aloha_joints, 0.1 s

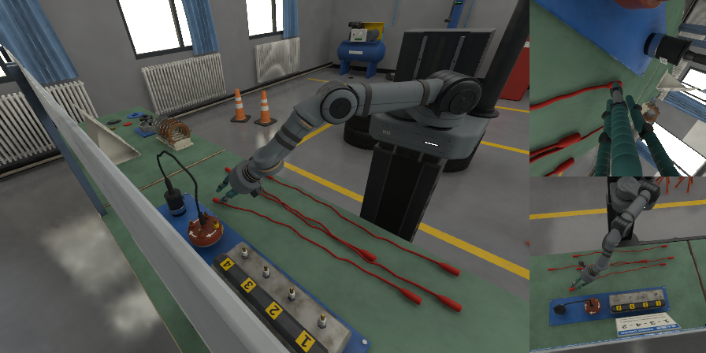R joints -42 84 82 58 -97 27 -43, 579 -413 51, 18 -70 -69, 93 -10 34, 32. Torso joints 806. Base. Camera 938 231 619, -55 -61 -57, -71 70 -7
[-0.734, 1.462, 1.426, 1.006, -1.694, 0.479, -0.754, 0.25, 0.806, 0.000, 0.000, 0.000]

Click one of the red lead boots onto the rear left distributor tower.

[-0.685, 1.416, 1.451, 0.979, -1.686, 0.477, -0.763, 0.25, 0.806, 0.000, 0.000, 0.000]
